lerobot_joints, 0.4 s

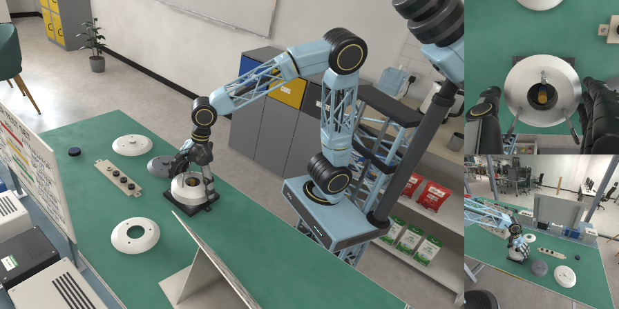R joints 5 9 -9 115 8 51 48, 598 -101 73, 10 6 -99, 39 -92 -2, 152, tips 0 -92 176, 30 87 179, 0 91 178, -30 87 179. Torso joints 292. Base. Camera 904 725 826, -39 -72 -57, -91 40 12
{"j1.pos": 5.2, "j2.pos": 8.7, "j3.pos": -8.6, "j4.pos": 115.4, "j5.pos": 7.9, "j6.pos": 51.4, "j7.pos": 48.5, "grip.pos": 100, "thumb_x.pos": 0.0, "thumb_y.pos": -91.9, "thumb_z.pos": 176.3, "index_x.pos": 30.3, "index_y.pos": 87.2, "index_z.pos": 179.0, "middle_x.pos": 0.0, "middle_y.pos": 91.0, "middle_z.pos": 178.0, "ring_x.pos": -30.3, "ring_y.pos": 87.4, "ring_z.pos": 179.2, "t1.pos": 292.3, "forward.pos": 0.0, "left.pos": 0.0, "turn_left.pos": 0.0}

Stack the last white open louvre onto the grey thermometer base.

{"j1.pos": 5.1, "j2.pos": 7.9, "j3.pos": -8.6, "j4.pos": 114.4, "j5.pos": 7.6, "j6.pos": 53.1, "j7.pos": 48.9, "grip.pos": 100, "thumb_x.pos": 0.0, "thumb_y.pos": -92.5, "thumb_z.pos": 176.5, "index_x.pos": 30.3, "index_y.pos": 90.2, "index_z.pos": 177.9, "middle_x.pos": 0.0, "middle_y.pos": 91.2, "middle_z.pos": 177.7, "ring_x.pos": -30.3, "ring_y.pos": 90.4, "ring_z.pos": 178.2, "t1.pos": 292.3, "forward.pos": 0.0, "left.pos": 0.0, "turn_left.pos": 0.0}
